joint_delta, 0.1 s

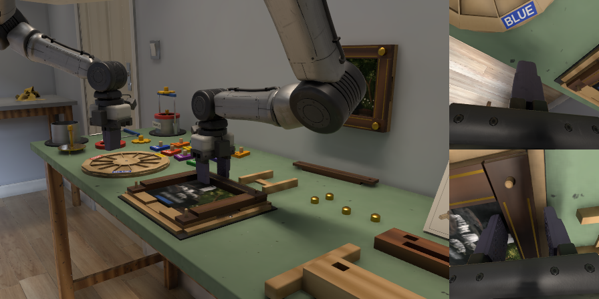R joints 29 18 -75 95 32 -87 5, 350 -25 36, 1 -1 -100, 91 -41 1, 48. L joints 46 55 -99 125 42 -71 80, 280 230 99, 0 0 -100, 0 -100 0, 0. Torso joints 510. Base. Camera -458 -497 325, 85 47 -23, 48 -88 0

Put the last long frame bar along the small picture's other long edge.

R501501501506502495502500 B500500500
